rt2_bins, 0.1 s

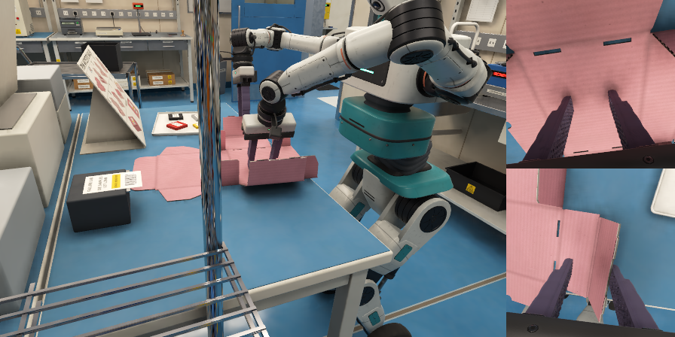R 435 -201 73, 3 27 -96, -7 -96 -27, 50. L 452 31 18, -3 -38 -93, 100 -7 0, 50. Base. Camera 746 837 431, -28 -85 -45, -95 30 3

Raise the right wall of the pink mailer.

0 129 141 128 134 127 127 155 128 128 128 128 128 128 155 128 128 128
